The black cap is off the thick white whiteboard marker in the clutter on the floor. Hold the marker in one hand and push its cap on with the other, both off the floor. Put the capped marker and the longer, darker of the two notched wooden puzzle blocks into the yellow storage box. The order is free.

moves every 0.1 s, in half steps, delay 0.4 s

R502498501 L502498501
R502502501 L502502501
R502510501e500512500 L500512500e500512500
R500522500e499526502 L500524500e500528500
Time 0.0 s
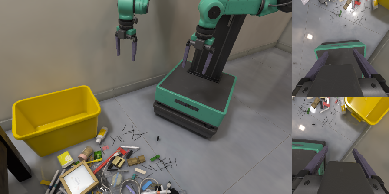C540 R483602442500600500414500551080e508502499 L559593409500600500414500551080e630519424

R500534500e499538502 L500534500e502540501
R500544500e501544498 L502544501e500542500
R502554501e504548493 L502554501e498542499
R502548501e503546497 L500548500e498540499
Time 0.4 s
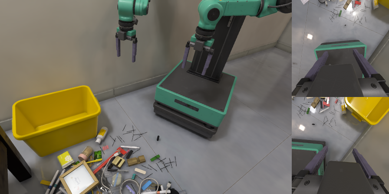C540 R483604442500600500414500551080e508503499 L559595409500600500414500551080e629520424

R500540500e500542500 L500540500e500542500
R500538500e499540502 L500538500e502542501
R503538499e500542500 L502540501e502542501
R502540501e500542500 L503542499e502542501
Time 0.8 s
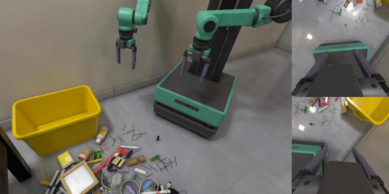C540 R483615442501600500414500550080e509512498 L560605409501600500414501551080e629528424

R502540501e500542500 L502542501e502542501
R500538500e500540500 L502540501e500542500
R500536500e499540502 L500538500e500540500
R500538500e500540500 L500538500e500540500
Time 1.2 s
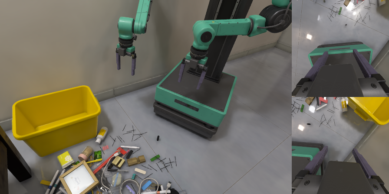C540 R483624442500600500414500550080e509521498 L559614409500600500414500551080e629537424

R502538501e500540500 L500538500e500540500
R502538501e500540500 L502538501e502540501
R500536500e499540502 L502536501e502540501
R500532500e497538503 L500532500e502542501
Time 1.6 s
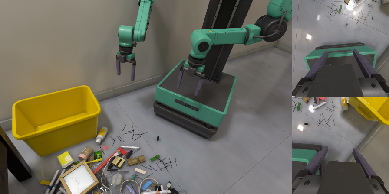C540 R483632442500600500414500551080e509530498 L559623409500600500414500551080e629546424

R500522500e496530507 L500524500e502538501
R500510500e498516506 L502512501e502522501
hold
hold
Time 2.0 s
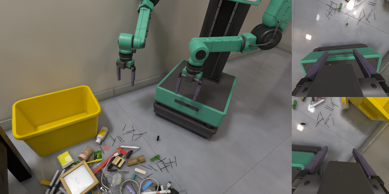C540 R483641442500600500414500550080e509539498 L559632409500600500414500551080e629555424

hold
R502500501
R502498501500500500460 L500498500500500500460
R504492493500504500460 L499494497501504503460
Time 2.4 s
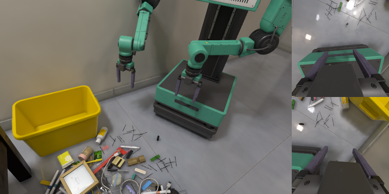C540 R483643442500600500414500551080e508543499 L560634409500600500414500551080e630560425

R506482481500510500460 L495488496500510506460
R511466461499518502480 L490478492502522511470
R517450443499528502500 L485464489505534516500
R521440431500534500500 L480454485503540522500
R522438429500536500500 L478452484502544524500
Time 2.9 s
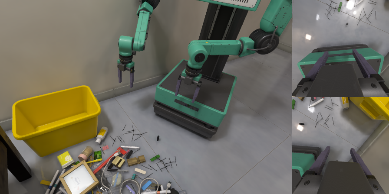C540 R483643442501600500414500551050e508543499 L559634409500600500414500552062e630560424

R523436427500536500500 L478450484502544524500
R524436424500536500500 L478450484500544523500
R524434424500536500500 L478452484498542525500
R524434424500538500500 L478452484497542527500
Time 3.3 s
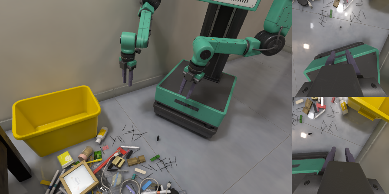C540 R487633430500600500426500567030e509546496 L556626406488599504429489569032e634560420

R524434424500538500500 L478450484495542528500
R524434424500538500500 L478448484493542527500
R524436424500536500500 L477446482492540529500
R523436426500536500500 L477446482490540530500
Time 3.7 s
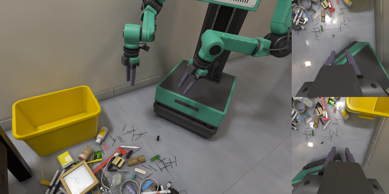C540 R492619414500600500447500585030e511550485 L551616403473596510458479588032e639558413

R522438429500536500500 L478448484488540530500
R521440431498534499500 L480450485488538530500
R519452445498528499500 L480450485486534529500
R512466464499518502500 L482452485486532529500
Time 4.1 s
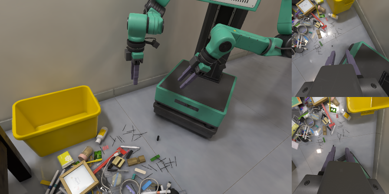C540 R497605397500600500473500596030e514552469 L546605399458589516492479597032e643556406

R506482481499510502500 L484462490488526523500
L490474492492518516500
R500498500 L495484496497510509500
hold
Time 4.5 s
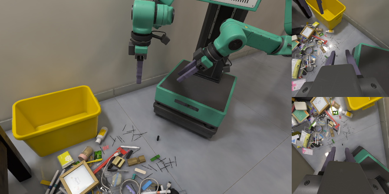C540 R501593383500600500497500600030e518550453 L541594395445580522523490597032e646552399

hold
hold
hold
hold
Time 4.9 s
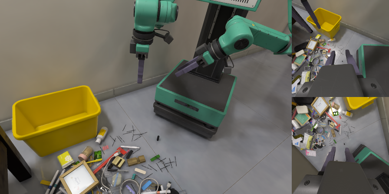C540 R502591380499600500502500600030e518549450 L539588393438574526538500592032e648550396

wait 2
L499500502
R499504502 L499504502
R499512502e495510502 L500512500e499512497
R501520503e494522500 L500520500e499524497
R502526501e498530499 L500528500e499532497
R502534501e501536498 L502534501e500536500
R500542500e501540498 L502542501e500540500
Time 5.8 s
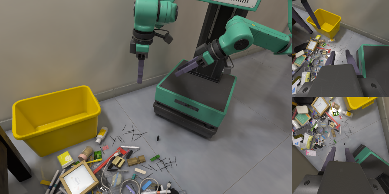C540 R502591381499600500502500600030e518549450 L539588394438574526538500592032e648550396

R500548500e500542500 L499548502e499542502
R502548501e500542500 L499550502e499542502
R502542501e500542500 L502544501e500542500
R500540500e501542498 L502540501e500542500
